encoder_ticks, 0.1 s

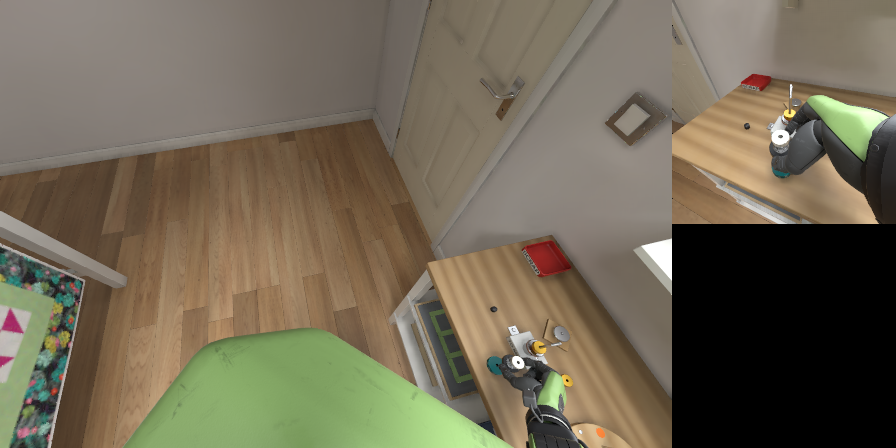R joints -35 33 111 -30 84, 352 -297 83, 37 40 -84, 74 -67 0, 19, tips 15 23 124, 15 70 125, 6 45 63, -10 42 56. Torso joints 870. Base. Camera 108 33 789, 44 26 -86, 51 -86 0
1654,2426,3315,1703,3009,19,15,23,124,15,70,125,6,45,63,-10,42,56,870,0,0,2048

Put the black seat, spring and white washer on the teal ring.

1687,2366,3220,1766,2953,4,16,36,121,17,56,122,6,45,63,-10,42,56,870,0,0,2048
